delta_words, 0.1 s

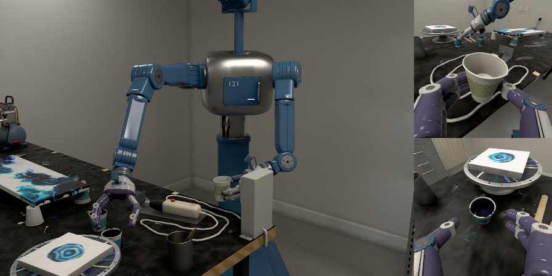R -274 519 1067, 0 59 -81, -100 0 0, 82, tips 0 -50 146, 12 49 147, -12 49 147. L 52 509 1277, -91 34 -23, -25 0 97, 45, tips 0 31 146, 12 -32 146, -12 -30 147. Camera 586, 0 25 97, 100 1 0

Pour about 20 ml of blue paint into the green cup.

R down 16 near 25 tipaway 0 close 13t500510500i500492500m500491500 L right 0 tipaway 0 close 15t500495499i500504499m500504499
